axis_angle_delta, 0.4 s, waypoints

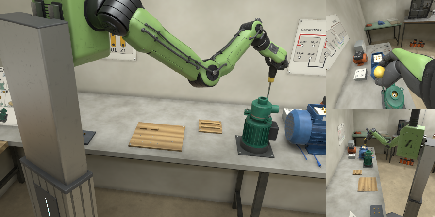R 690 -451 385, 60 15 -79, 13 -99 -9, 26, tips 14 26 124, 24 66 125, 5 67 125, -10 42 56. Base. Camera -530 -760 767, 72 52 -46, 60 -80 2

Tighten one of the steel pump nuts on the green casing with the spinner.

position: 0.3 0.2 -0.2; rotation: -0.01 0.92 0.40 5.5; gripper: 2.9; thumb: 0.0 -0.3 0.0; index: 0.0 0.2 0.0; middle: 0.0 0.2 0.0; ring: 0.0 -0.1 0.0
base: 0.0 0.0 0.0
